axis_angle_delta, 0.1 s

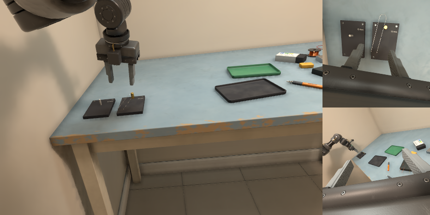R 412 -439 299, 68 73 -7, 69 -67 -28, 110. L 661 406 101, 29 7 -95, -31 -94 -17, 54. Base. Camera -32 379 323, 89 -11 -44, -17 -98 -11

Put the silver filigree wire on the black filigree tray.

right position: 0.0 0.0 0.0
left position: -0.6 1.1 -2.8; rotation: -0.21 0.98 -0.06 8.5; gripper: 3.4
base: 0.0 0.0 0.0
